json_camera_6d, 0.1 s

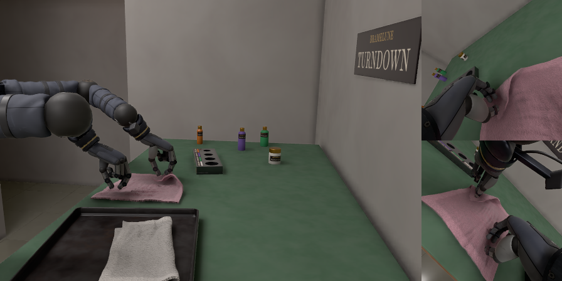R -285 132 1125, 4 98 22, 100 -5 8, 12, tips 15 34 124, 24 61 125, 6 60 125, -10 40 65, -21 39 59. L -159 103 1240, 3 97 22, -97 9 -25, 12, tips 15 -33 124, 24 -60 125, 6 -60 125, -10 -40 66, -21 -39 59. Base. Camera 404, 1 -98 -21
{"right": {"position": [-0.285, 0.132, 1.125], "rotation": [-0.085, -0.212, 0.974, 0.996, -0.054, 0.075], "gripper": 0.012, "thumb": [0.015, 0.034, 0.124], "index": [0.024, 0.061, 0.125], "middle": [0.006, 0.060, 0.125], "ring": [-0.010, 0.040, 0.065], "little": [-0.021, 0.039, 0.059]}, "left": {"position": [-0.159, 0.103, 1.240], "rotation": [0.260, 0.210, -0.943, -0.965, 0.086, -0.247], "gripper": 0.012, "thumb": [0.015, -0.033, 0.124], "index": [0.024, -0.060, 0.125], "middle": [0.006, -0.060, 0.125], "ring": [-0.010, -0.040, 0.066], "little": [-0.021, -0.039, 0.059]}, "base": [0.000, 0.000, 0.000]}

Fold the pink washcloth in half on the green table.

{"right": {"position": [-0.286, 0.143, 1.127], "rotation": [-0.084, -0.213, 0.974, 0.996, -0.055, 0.074], "gripper": 0.009, "thumb": [0.015, 0.035, 0.124], "index": [0.024, 0.060, 0.125], "middle": [0.006, 0.059, 0.125], "ring": [-0.010, 0.040, 0.065], "little": [-0.021, 0.039, 0.059]}, "left": {"position": [-0.158, 0.114, 1.243], "rotation": [0.258, 0.208, -0.943, -0.966, 0.089, -0.244], "gripper": 0.013, "thumb": [0.015, -0.033, 0.125], "index": [0.024, -0.061, 0.125], "middle": [0.006, -0.061, 0.125], "ring": [-0.010, -0.040, 0.066], "little": [-0.021, -0.039, 0.059]}, "base": [0.000, 0.000, 0.000]}
